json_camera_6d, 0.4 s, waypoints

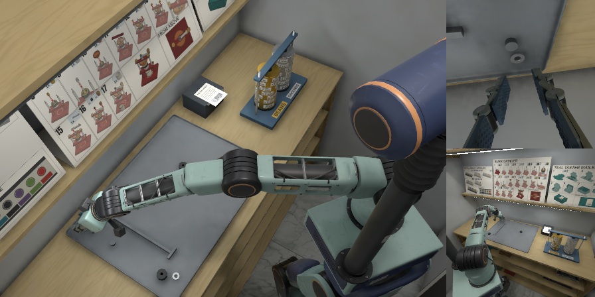R -438 223 1326, -58 29 76, -33 77 -55, 36. Base. Camera 1252, 0 -59 -81
{"arm": {"position": [-0.438, 0.223, 1.326], "rotation": [0.745, 0.567, 0.352, -0.327, 0.770, -0.548], "gripper": 0.036}, "base": [0.000, 0.000, 0.000]}

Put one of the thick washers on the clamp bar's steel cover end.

{"arm": {"position": [-0.436, 0.239, 1.344], "rotation": [0.744, 0.571, 0.348, -0.327, 0.765, -0.555], "gripper": 0.036}, "base": [0.000, 0.000, 0.000]}
